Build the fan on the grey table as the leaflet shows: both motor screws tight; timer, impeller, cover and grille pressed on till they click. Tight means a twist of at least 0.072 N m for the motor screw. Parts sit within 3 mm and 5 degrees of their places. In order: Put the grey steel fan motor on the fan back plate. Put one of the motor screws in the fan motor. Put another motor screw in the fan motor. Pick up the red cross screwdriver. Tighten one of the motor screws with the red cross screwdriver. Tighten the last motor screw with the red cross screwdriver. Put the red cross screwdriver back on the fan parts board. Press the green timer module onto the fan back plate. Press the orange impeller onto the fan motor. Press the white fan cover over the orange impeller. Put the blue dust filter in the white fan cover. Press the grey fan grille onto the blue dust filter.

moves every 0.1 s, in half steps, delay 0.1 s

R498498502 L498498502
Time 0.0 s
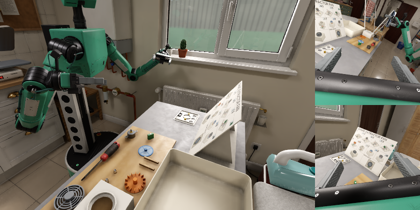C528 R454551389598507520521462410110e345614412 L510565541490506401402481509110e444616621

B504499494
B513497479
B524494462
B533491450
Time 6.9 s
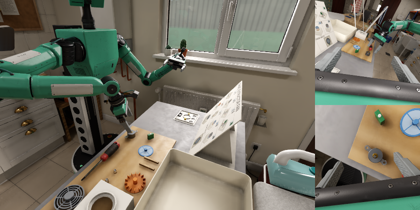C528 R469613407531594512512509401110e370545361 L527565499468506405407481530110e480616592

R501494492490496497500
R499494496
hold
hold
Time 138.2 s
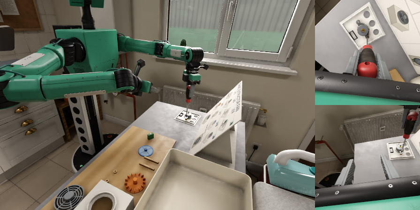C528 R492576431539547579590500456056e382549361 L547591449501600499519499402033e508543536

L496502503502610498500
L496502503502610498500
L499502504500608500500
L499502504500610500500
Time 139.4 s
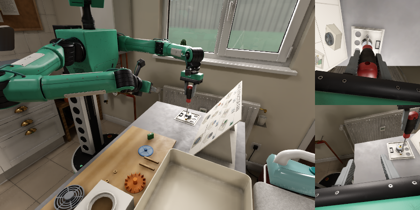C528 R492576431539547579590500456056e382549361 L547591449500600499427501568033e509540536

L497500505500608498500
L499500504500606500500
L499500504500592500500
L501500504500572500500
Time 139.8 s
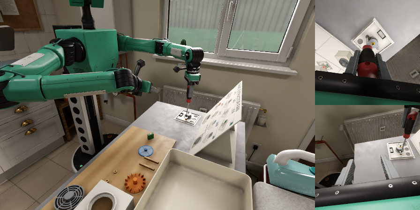C528 R492576431539547579590500456056e382549361 L547591449501600499509501600033e509539536

L499494504500540500500
L496488501502510498500
L498486500502484500500
L496490503500464500500
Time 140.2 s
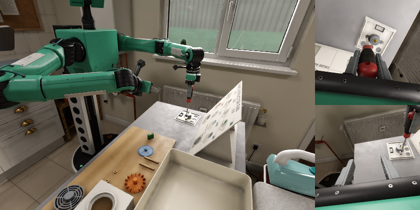C528 R492576431539547579590500456056e382549361 L547590449501600500532500595033e508538535

L499494506498434500500
Re506502501 L499496506498406500500e497510496
L498498502500394500500
L496498503500392500500
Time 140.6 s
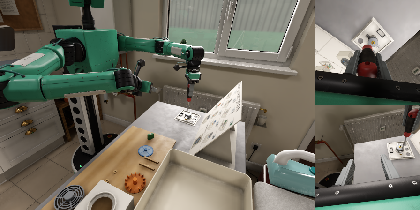C528 R492576431539547579590500456056e382549361 L547589449501600499475501597033e508539535

L496498503500394500500
L499498504500394500500
L498498502500392500500
L499498506498392500500
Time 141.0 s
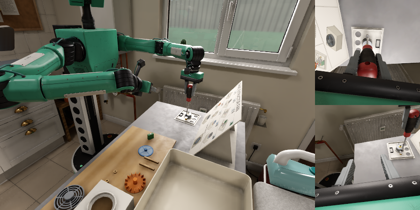C528 R492576431539547579590500456056e382549361 L547589449501600500412501547033e508540535

L499498506498394500500
L499496504500394500500
L496496503500392500500
L496498503500392500500
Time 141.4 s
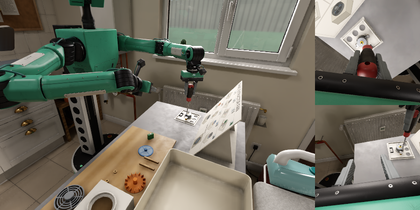C528 R492576431539547579590500456056e382549361 L547589449501600499406500466033e509540536

L496498503500394500500
L496498503500392500500e495510491
L498496502500392500500
L498498502500394500500
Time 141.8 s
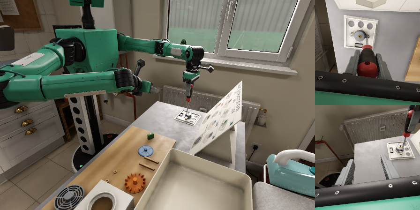C528 R492576431539547579590500456056e382549361 L547589449501600499452500412033e509541536

L498496502500394500500
L496496503500392500500
L498496502500392500500
L498498502500392500500
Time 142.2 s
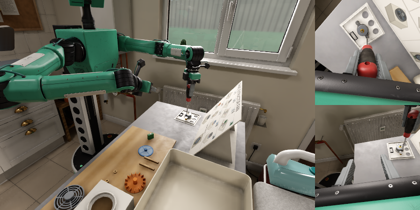C528 R492576431539547579590500456056e382549361 L547589449501600499532499405033e508542535

L499498506498392500500
L499498506498400500500
L499498504500438500500
hold
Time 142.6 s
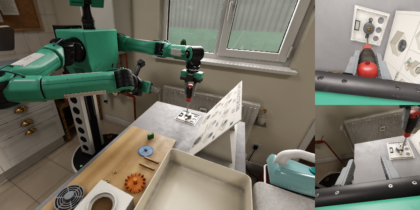C528 R492576431539547579590500456056e382549361 L547589449501600499591498458033e509543536

L496496503500498500500
hold
L498498502500496500500
L498504502500484500500
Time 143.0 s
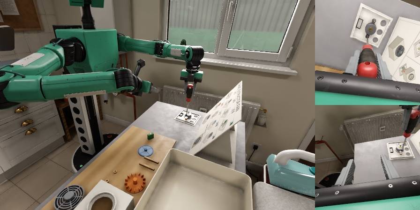C528 R492576431539547579590500456056e382549361 L547589449501600499594499467033e508543535

L498508502500472500500
L499514506498480500500
L499518506498502500500
L499516504500546500500
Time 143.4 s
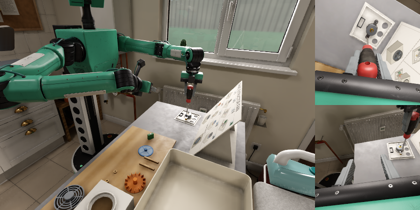C528 R492576431539547579590500456056e382549361 L547591449501600499598499480033e508544536

L498516502502588500500
L498516502502606500500
L498516502502608500500
L501516504500608500500
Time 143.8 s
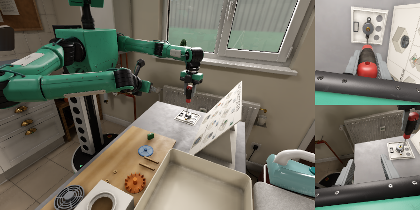C528 R491576431539547579590500456056e382549361 L547591449501600499566498425033e508543535

L499516504500610500500
L501516504500610500500
L500516502502610500500
L500516502502610500500
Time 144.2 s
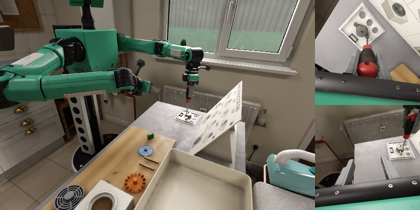C528 R491576432539547579590500456056e382549361 L547591449501600499489499401033e508542535

L497516505500610498500
L497516505500610498500e500514502
L499516504500610500500
L503516504500610502500
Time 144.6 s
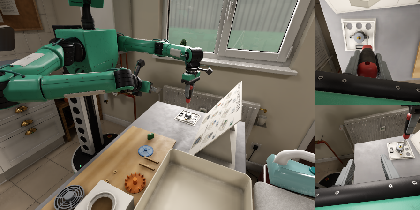C528 R491576431539547579590500456056e382549361 L547591449502600499425501434033e508542535

L499516504500610500500
L500516502500610500500
L501516504500610500500
L498516502500610500500
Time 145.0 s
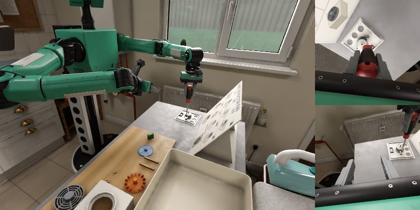C528 R491576432539547579590500456056e382549361 L547591449501600499401501511033e508541535

L498516502500606500500
L498516502500586500500
L498516502500566500500
L498516502500558500500
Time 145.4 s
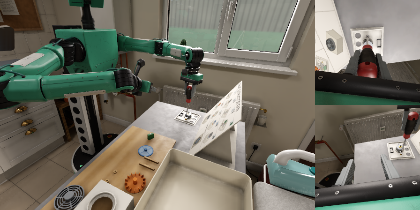C528 R491576432539547579590500456056e382549361 L547591449501600499439501580033e508540535

L498516502500560500500
L498516502500560500500
L500516502500560502500
L500516502500560502500
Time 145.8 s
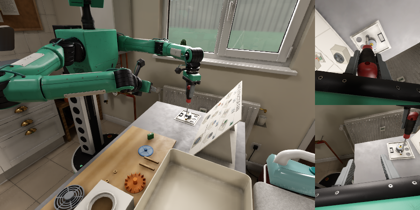C528 R491576432539547579590500456056e382549361 L547591449502600499474501596033e508540535

L498516502500560500500
L498516502500560500500
L499516506498558500500
L498516502500536500500
